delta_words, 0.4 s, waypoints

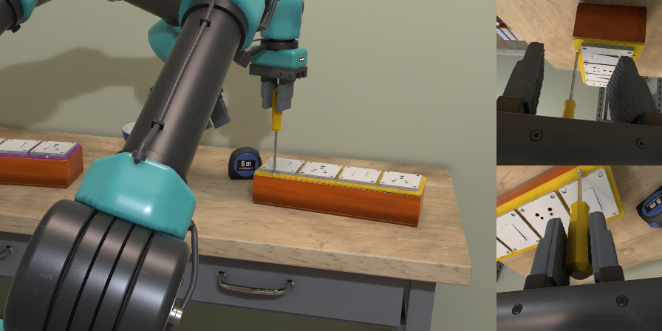R 64 298 1315, 0 100 0, -84 0 54, 20. L -61 359 1385, 43 85 -31, 53 4 85, 57. Camera 506, 1 31 95, 100 -3 0

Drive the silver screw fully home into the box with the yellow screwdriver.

R right 1 up 3 ccw 23 close 20 L right 0
